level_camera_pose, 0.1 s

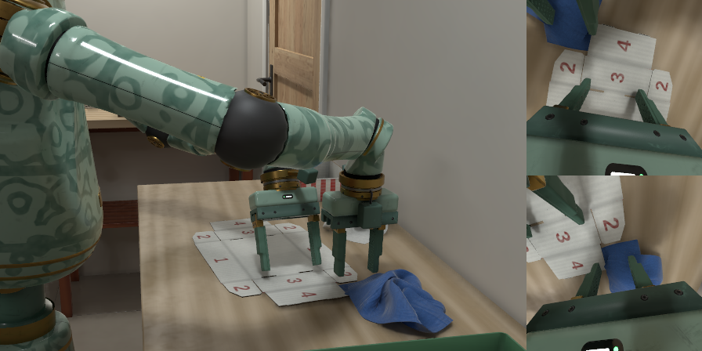R 151 400 979, -2 100 0, 95 1 31, 49. L 49 416 1037, 12 91 -40, -95 0 -30, 80. Base. Camera 443, 0 25 97, 100 -1 0
R538600495498600500595501531049 L512604509512591460405500470080 B500500500

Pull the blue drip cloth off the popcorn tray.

R541606495500600500595500531049 L513606508513591460405500469080
